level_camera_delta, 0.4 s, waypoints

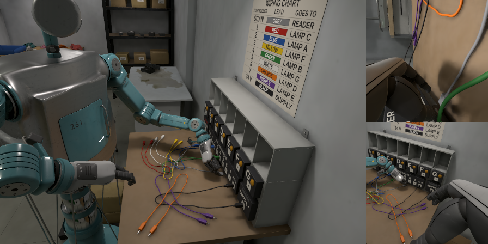R -180 397 430, -6 85 52, 97 -8 24, 96, tips 15 -12 123, 21 106 124, 4 106 125. L 179 657 814, 66 74 -12, 18 -1 98, 18, tips 15 -24 124, 15 -70 126, 7 -43 75. Base. Camera 692, 1 46 89, 100 -3 0

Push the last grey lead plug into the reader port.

R500500500t500500500 L503516506499488501501t500501500i500500500m500500500 B500500500
